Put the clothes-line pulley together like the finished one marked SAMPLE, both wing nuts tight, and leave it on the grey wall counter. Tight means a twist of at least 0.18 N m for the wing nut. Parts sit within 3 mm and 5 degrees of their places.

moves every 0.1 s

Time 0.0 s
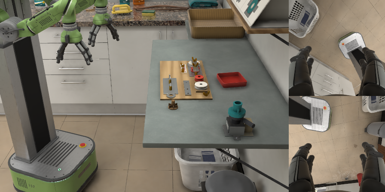C529 R415653624500600500598500479126t518426647i518574647m482574647r482426647e344619638 L442653689500600498418498442126t518574647i518426647m482426647r482574647e381618729

R499500500 L499500500
R499497500 L499497500
R499490500e500490500 L499490501e500490500
R499482501e500482500 L499482501e500482500
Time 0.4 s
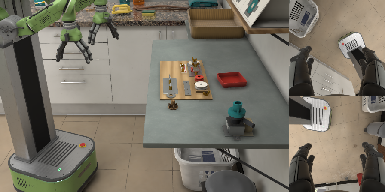C529 R415650624500600500598500479126t518426647i518574647m482574647r482426647e344617638 L442650689499600498418498442126t518574647i518426647m482426647r482574647e381616729

R499476501e500477500 L499476500e501479499
R499474500e501476500 L499474500e501479499
R499476500e500477500 L500476500e501478500
R499482500e500482500 L500482500e499479501
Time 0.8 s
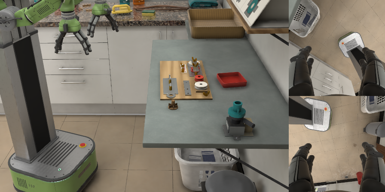C529 R415640624500600500598500479126t518426647i518574647m482574647r482426647e344606638 L442640689500600498418498442126t518574647i518426647m482426647r482574647e381606729

R500490500e500489500 L499490500e499486501
hold
hold
R499499501
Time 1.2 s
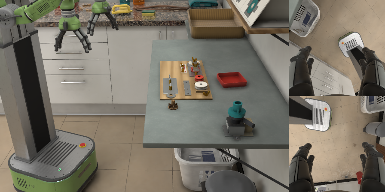C529 R415639624500600500598500479126t518426647i518574647m482574647r482426647e344604638 L442639689499600498418498442126t518574647i518426647m482426647r482574647e381603729

hold
hold
B503500502
B510499508
B520498516
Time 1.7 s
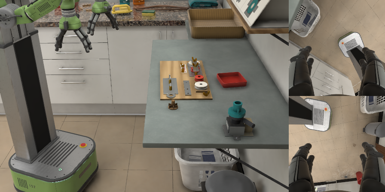C529 R416638624500600500598500480126t518426647i518574647m482574647r482426647e346604637 L442638689500600498419499441126t518574647i518426647m482426647r482574647e382603729

B530497523
B538497529
B545497535
B551496540
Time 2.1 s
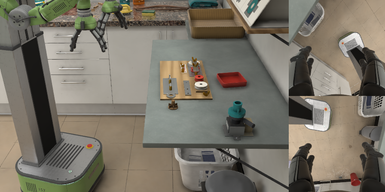C529 R436638623500600500599500489126t518426647i518574647m482574647r482426647e365604630 L457638690500600498424499435126t518574647i518426647m482426647r482574647e393603725

B554496542
B556497543
B555497543
B553496542
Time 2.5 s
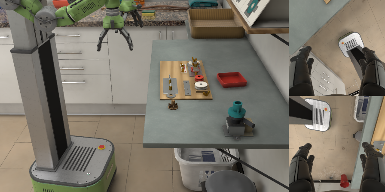C529 R467639625500600500600500502126t518426647i518574647m482574647r482426647e395603623 L478639695500600498434498425126t518574647i518426647m482426647r482574647e410603720

B549496539
B544497534
B536497528
B528498522
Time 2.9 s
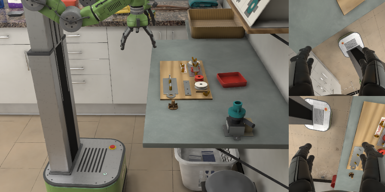C529 R491639630500600500599500513126t518426647i518574647m482574647r482426647e419603620 L495639700500600498442498419126t518574647i518426647m482426647r482574647e424603719

L496498501 B518499515
B508499506
hold
hold
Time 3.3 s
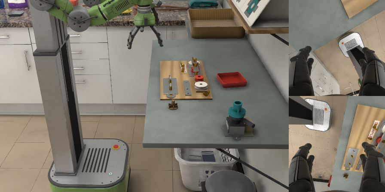C529 R497639632500600500599500515126t518426647i518574647m482574647r482426647e425603620 L499639702500600498444498417126t518574647i518426647m482426647r482574647e427602719

hold
hold
hold
hold
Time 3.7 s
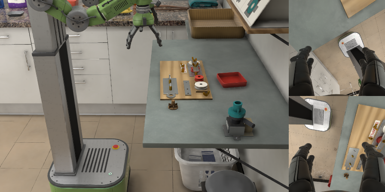C529 R496639632500600500599500515126t518426647i518574647m482574647r482426647e425603620 L498638702500600498444498417126t518574647i518426647m482426647r482574647e428603718

hold
hold
hold
R510502494499493499500t500504500i500496500m500496500r500504500
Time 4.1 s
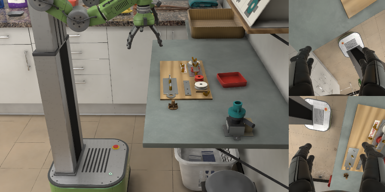C529 R496638632500600500599500515126t518426647i518574647m482574647r482426647e425603620 L499638702500600498444498417126t518574647i518426647m482426647r482574647e428603718

R524505487497483498500t500510500i500490500m500490500r500510500
R533505483494470498500t500512500i500489500m500489500r500511500
R536504482491459498500t500510500i500489500m500489500r500511500e525506504
R535502482489454498500t500507500i500489500m500489500r500511500e523506503
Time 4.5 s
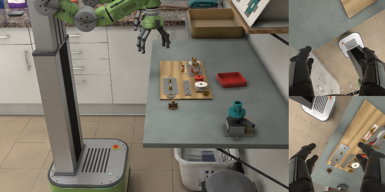C529 R509641624503600493584502555106t518439647i518561647m482561647r482439647e435605621 L499639702500600498444498417126t518574647i518426647m482426647r482574647e428603718

R532501482488452499500t500505500i500489500m500489500r500511500e519503503
R530501484487452500500t500505500i500489500m500489500r500511500e517503503
R528501485486453502500t500506500i500489500m500489500r500511500e515501503
R528501485485453504500t500507500i500490500m500490500r500510500
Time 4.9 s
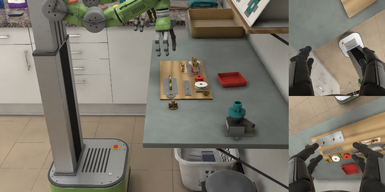C529 R523642616510597479527517595085t518446647i518548647m482548647r482452647e444605621 L499638702500600498444499417126t518574647i518426647m482426647r482574647e428603718

R528501485484454505500t500508500i500496500m500496500r500504500
R527502486483454507500t500509500i500496500m500496500r500504500
R526502486482455508500t500501500i500499500m500499500r500501500
R526502487482456509500t500500499i500492499m500492499r500508499
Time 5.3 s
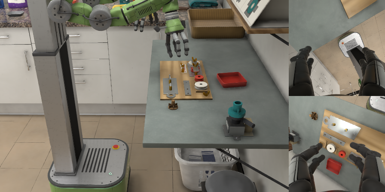C529 R535643609517592466459538583071t518455647i518542647m482542647r482458647e450603622 L499639702500600498444498417126t518574647i518426647m482426647r482574647e428603718

R525502487481456511500t500500499i500499500m500499500r500501500
R525503487479457513500t500505500
R525504487479458514500t500501500i500501500m500501500r500499500
R525505487478458515500t500505500i500493499m500493499r500507499
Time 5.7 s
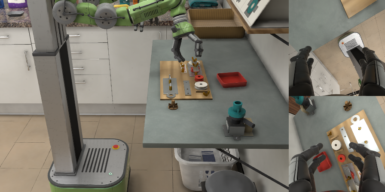C529 R547644602524586454412539528067t518457647i518540647m482540647r482460647e456602623 L499638702500600498444498417126t518574647i518426647m482426647r482574647e428603718

R524506487477459517500t500503500i500501500m500501500r500499500
R524509487476461518500t500502500i500502500m500502500r500498500
R522512488477464518500
R515517492484474513500e508500501
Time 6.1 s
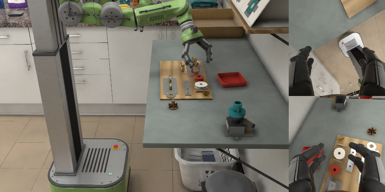C529 R557648596530577443407510465064t518459646i518540647m482540647r482460647e462601623 L499638702500600498444498417126t518574647i518426647m482426647r482574647e428603718

R508518496491485507500i500501500
R502512498495494502500
R499504499498498500500
hold
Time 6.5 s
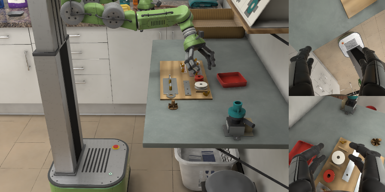C529 R560653594532574441412500452065t518459646i518540647m482540647r482460647e463602624 L499638702500600498444498417126t518574647i518426647m482426647r482574647e428603718

hold
hold
hold
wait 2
R498499500
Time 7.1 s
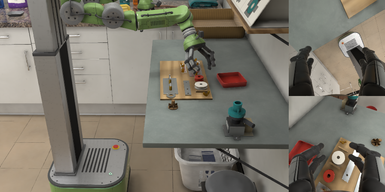C529 R560653594533574441412500452065t518459646i518540647m482540647r482460647e463602623 L499638702500600498444498417126t518574647i518426647m482426647r482574647e428603718

hold
hold
hold
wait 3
R499508498
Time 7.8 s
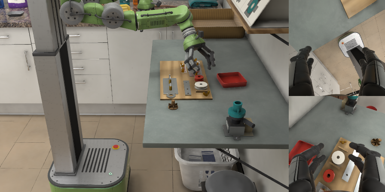C529 R560654594533574441412500452065t518459646i518540647m482540647r482460647e462602623 L499638702500600498444498417126t518574647i518426647m482426647r482574647e428603718

R499518497
R498524496
R498526496
R499523497500500500500
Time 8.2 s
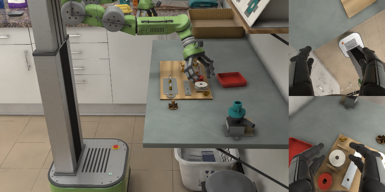C529 R559665593532574441412500452065t518459646i518540647m482540647r482460647e463605623 L499638702500600498444498417126t518574647i518426647m482426647r482574647e428603718

R499518499
R498516500
R499513500
R499507500
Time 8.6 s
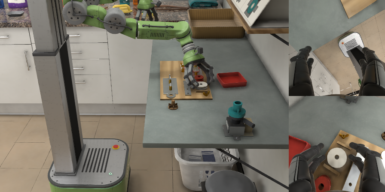C529 R559671592532574440412500452065t518459646i518540647m482540647r482460647e464608623 L499638702500600498444498417126t518574647i518426647m482426647r482574647e428603718

hold
hold
Rt500503500i500497500m500497500r500503500
Rt500508500i500495500m500495500r500505500
Rt500505500i500495500m500495500r500505500
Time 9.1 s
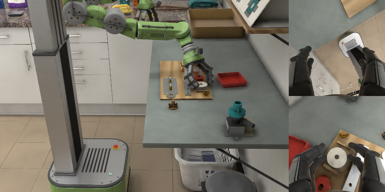C529 R559671593532574441412500452057t518464647i518537647m482537647r482463647e464608623 L499638702500600498444498417126t518574647i518426647m482426647r482574647e428603718

Rt500505500i500495500m500495500r500505500
Rt500504500i500495500m500495500r500505500
Rt500501500i500498500m500498500r500502500
Rt500503499i500494499m500494499r500506499
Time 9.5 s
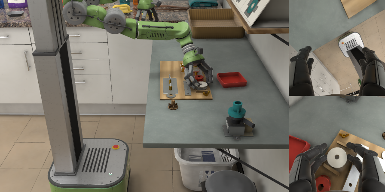C529 R559671593532574441412500452049t518468646i518533647m482534647r482466647e464608623 L499638702500600498444498417126t518574647i518426647m482426647r482574647e428603718

Rt500504499i500493498m500492498r500509498
Rt500506499i500492498m500490498r500510498
Ri500495499
R499497500
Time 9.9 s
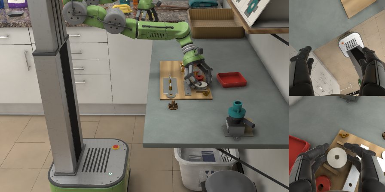C529 R559671593532574441412500452035t518474645i518525645m482533646r482467646e464608623 L499638702500600498444498417126t518574647i518426647m482426647r482574647e428603718

R498489500t500496501i500505502m500497500r500503500
R496480499500499500500i500506502
R488473497501498500500m500496500r500504500
R478470495501496500500m500495500r500505500
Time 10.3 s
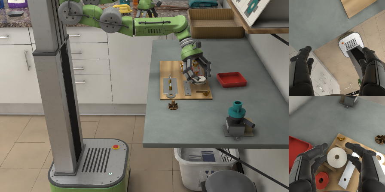C529 R556662592534574442414501450044t518470646i518530647m482533647r482466647e460606622 L499639702500600498444498417126t518574647i518426647m482426647r482574647e428603718

R468473493500494501500r500506500
R460480492500492501500m500494500
R456487491500491500500r500507499e447509493
R456493490499491500500m500493499r500507499e447512494
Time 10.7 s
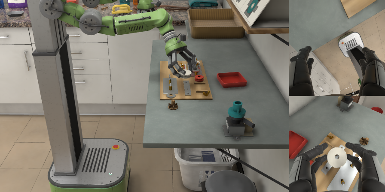C529 R539655589541574448421501439045t518469646i518530647m482533647r482467647e439607620 L498639702500600498444498417126t518574647i518426647m482426647r482574647e428603718

R458501490499492500500m500492499r500508499e451509496
R463507491499493500500e457508497 Le501499500
R475513495500495500500m500491498r500509498e472507499
R489515498e488506500
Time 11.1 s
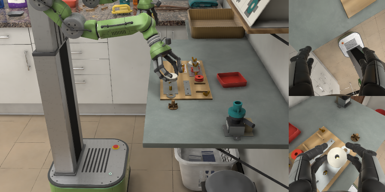C529 R526658587546574452427501432045t518469646i518530647m482533647r482467647e421611620 L498638702500600498444498417126t518574647i518426647m482426647r482574647e428603718

R496510500m500490498
R499503500r500510498
Rm500490498
Rm500489498r500511498
hold
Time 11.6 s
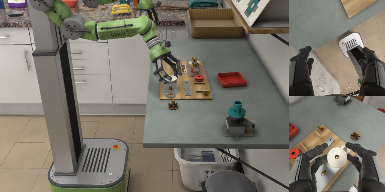C529 R526660587546574451427501432045t518469646i518530647m482533647r482467647e420612620 L499639702500600498444498417126t518574647i518426647m482426647r482574647e428603718

Rm500488497r500512498
R499499500
Rm500488497r500512497
Rm500488497r500513497
Rm500487497
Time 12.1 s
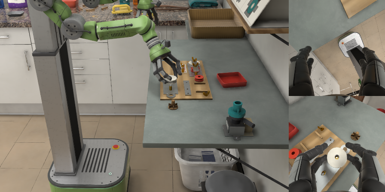C529 R526660587546574451427501432045t518469646i518530647m482533647r482467647e420612620 L499638702500600498444498417126t518574647i518426647m482426647r482574647e428603718

Rr500514497
Rm500486497
R499501500
R499503501r500515497
R500506501m500485497
R500508500
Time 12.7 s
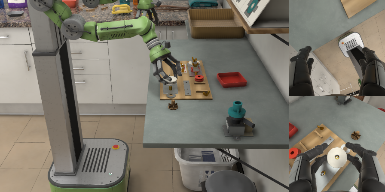C529 R526662587546574451427501432045t518469646i518530647m482533647r482467647e420612620 L499638702500600498444498417126t518574647i518426647m482426647r482574647e428603718

R499509500m500484497r500516496
R499509500
R499507500r500517496
R499505500m500483497
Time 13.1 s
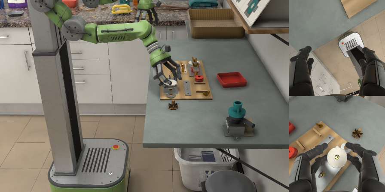C529 R526666587546574451427501432045t518469646i518530647m482533647r482468647e420614620 L499638702500600498444498417126t518574647i518426647m482426647r482574647e428603718

R499506500r500517496
R499508500m500482496
R499507500r500518496
R499506500
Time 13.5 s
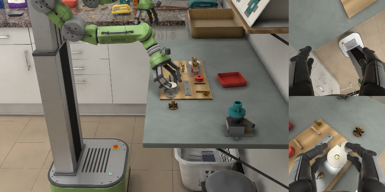C529 R526669587546574451427501432045t518469646i518530647m482533647r482468647e420615620 L499638702500600498444498417126t518574647i518426647m482426647r482574647e428603718

R499505500
R499503500m500481496r500519496
Rm500481495
hold
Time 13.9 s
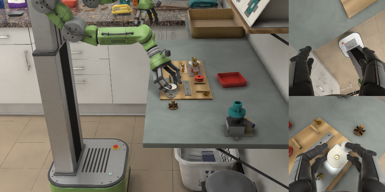C529 R526670587546574451427501432045t518469646i518530647m482532647r482467647e420615620 L499638702500600498444498417126t518574647i518426647m482426647r482574647e428603718

Rm500480495r500520495
hold
Rt500498500i500503500m500482495r500518495
Rt500492500i500508500m500488497r500512497
Rt500488500i500512500m500494498r500506498
Rm500496498r500505498
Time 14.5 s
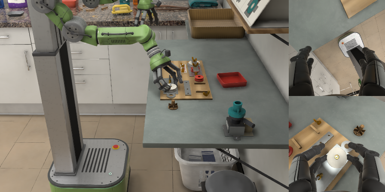C529 R526670587546574451427501432063t518460646i518539647m482533646r482467646e420615620 L499638702500600498444498417126t518574647i518426647m482426647r482574647e428603718

Rm500498498r500503498
Rm500500499r500501499
Rm500501500r500500499
Rm500503500r500498500
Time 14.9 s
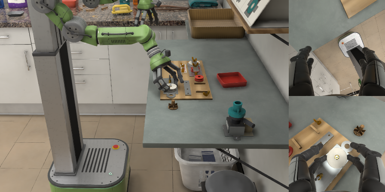C529 R526670587546574451427501432069t518457646i518542647m482534645r482466645e420615620 L499638702500600498444498417126t518574647i518426647m482426647r482574647e428603718

Rm500504501r500497501
Rm500506501r500495501
Rm500506501r500494501
Rm500505500r500494500
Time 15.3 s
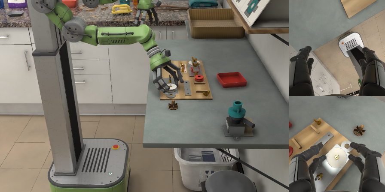C529 R526670587546574451427501432069t518457646i518542647m482541647r482460646e420615620 L499638702500600498444498417126t518574647i518426647m482426647r482574647e428603718

R499499500m500503500r500496500
R499498500
R499497500
R499494500
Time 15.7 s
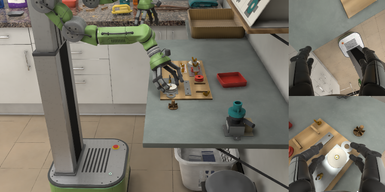C529 R526669587546574451427501432069t518457646i518542647m482543646r482457646e420615620 L499638702500600498444498417126t518574647i518426647m482426647r482574647e428603718

R499490500
R499484501
R501477502
R511474509
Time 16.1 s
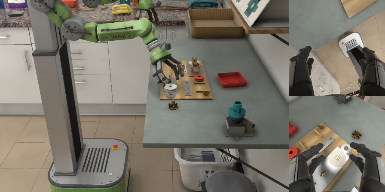C529 R527661588546574451427501432069t518457646i518542647m482543646r482457646e420613620 L499638702500600498444498417126t518574647i518426647m482426647r482574647e428603718

R523475519499501501500
R533480526499502501500
R538487530
R539493531500501500500
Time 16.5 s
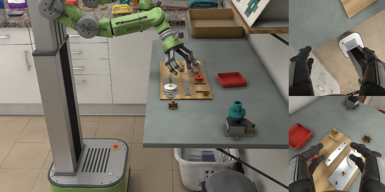C529 R542654599544574449425499434069t518457646i518542647m482543646r482457646e435611621 L499638702500600498444499417126t518574647i518426647m482426647r482574647e428603718

R539498531500502499500
R537503530
R533508528501501500500
R522514519
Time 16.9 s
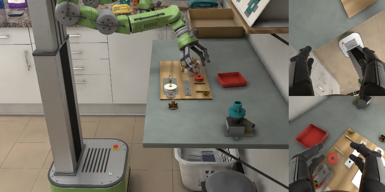C529 R558657611543574448423499436069t518457646i518542647m482543646r482457646e455609626 L499639702500600498444499417126t518574647i518426647m482426647r482574647e428603718

R511517509
R502513502
hold
hold
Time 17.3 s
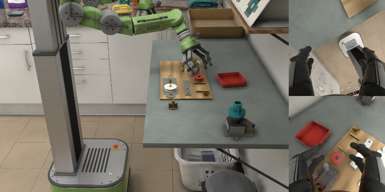C529 R560661612543574448424499436069t518457646i518542647m482543646r482457646e458610627 L499638702500600498444498417126t518574647i518426647m482426647r482574647e428603718

hold
R500500500
hold
hold
